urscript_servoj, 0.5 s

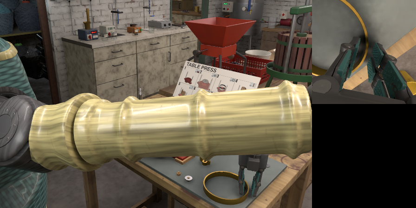R joints 141 72 16 113 -85 -62 13, 590 -525 39, 0 1 -100, 31 -95 -1, 26. Torso joints 633. Base. Camera -211 -692 652, 77 50 -39, 55 -84 0
servoj([2.4574, 1.2498, 0.2791, 1.9738, -1.4874, -1.0829, 0.2185])
rq_move(196)
set_torso([0.633])
set_base([0.000, 0.000, 0.0000])

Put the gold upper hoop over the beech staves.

servoj([2.4565, 1.2486, 0.2800, 1.9735, -1.4858, -1.0819, 0.2185])
rq_move(255)
set_base([0.000, 0.000, -0.0002])
